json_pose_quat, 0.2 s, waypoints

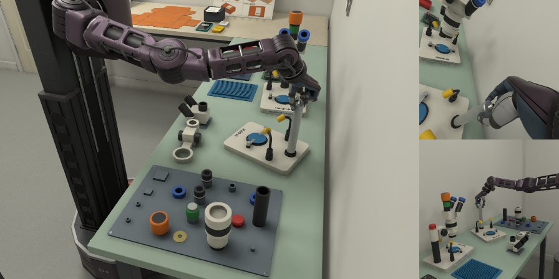R 684 -76 188, 0 0 -100, 70 71 0, 13, tips 13 21 105, 13 55 106, 5 37 59, -8 34 53, -18 34 48. Base. Camera 672 -918 651, -23 78 -59, 96 28 0
{"arm": {"position": [0.684, -0.076, 0.188], "rotation": [0.001, 0.380, 0.925, -0.002], "gripper": 0.013, "thumb": [0.013, 0.021, 0.105], "index": [0.013, 0.055, 0.106], "middle": [0.005, 0.037, 0.059], "ring": [-0.008, 0.034, 0.053], "little": [-0.018, 0.034, 0.048]}, "base": [0.000, 0.000, 0.000]}

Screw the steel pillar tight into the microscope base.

{"arm": {"rotation": [0.001, 0.381, 0.925, -0.002], "gripper": 0.018, "thumb": [0.012, 0.017, 0.104], "index": [0.014, 0.059, 0.105], "ring": [-0.008, 0.034, 0.052]}}
